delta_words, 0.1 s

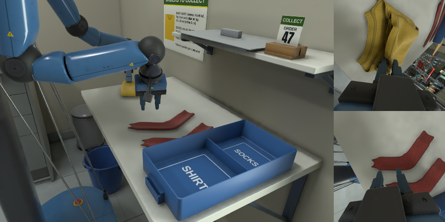R -54 328 718, -6 90 42, 99 0 16, 37. L -194 396 1161, 10 71 -70, 12 -70 -70, 17. Base. Camera 1257, 1 44 90, 100 -1 0

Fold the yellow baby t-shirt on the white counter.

L left 2 up 6 away 9 tipaway 0 open 1 B500500500
